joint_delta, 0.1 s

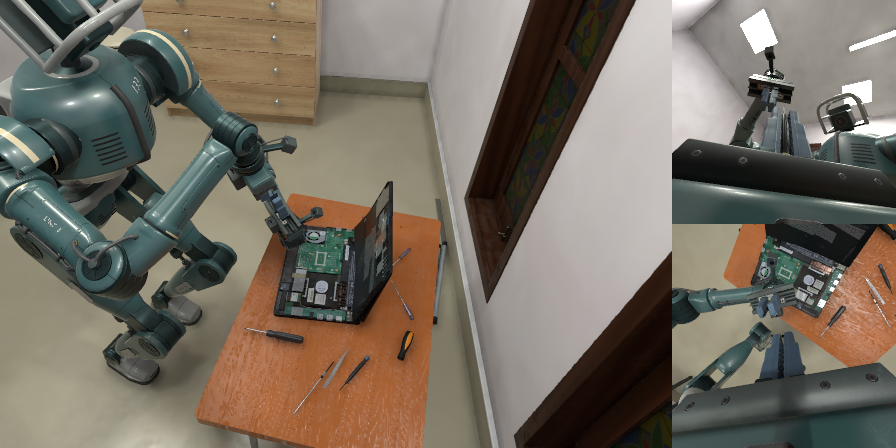R joints 80 19 -59 96 -91 98 21, 442 7 409, 0 35 -94, 81 -55 -21, 4. L joints 33 18 -61 63 23 97 -98, 437 71 338, -3 -35 94, -82 54 18, 9. Torso joints 231. Base. Camera 828 -630 1069, -23 67 -71, 93 37 5

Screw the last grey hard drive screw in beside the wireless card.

R488498491504488489500502 L512454494451495497498491 B500500500
